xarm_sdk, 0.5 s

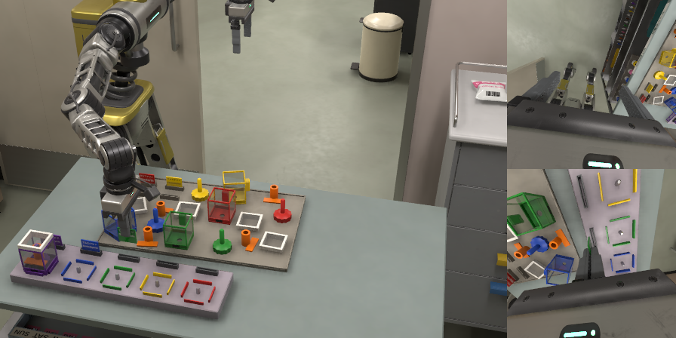R 303 -725 116, -1 1 -100, 0 -100 -1, 2. L 400 -53 307, 0 0 -100, 0 -100 0, 110. Base. Camera 895 -1863 1123, -21 80 -56, 97 25 0
right.set_servo_cartesian([302.9, -724.8, 115.9, -179.3, 0.4, 0.3])
right.set_gripper_position(16)
left.set_servo_cartesian([399.9, -52.5, 306.8, 180.0, 0.0, 0.0])
left.set_gripper_position(850)
base.move(0.0, 0.0, 0.0)

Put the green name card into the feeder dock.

right.set_servo_cartesian([303.3, -728.6, 93.2, -179.8, 0.4, 0.3])
right.set_gripper_position(26)
left.set_servo_cartesian([399.7, -52.8, 306.7, 180.0, 0.0, 0.0])
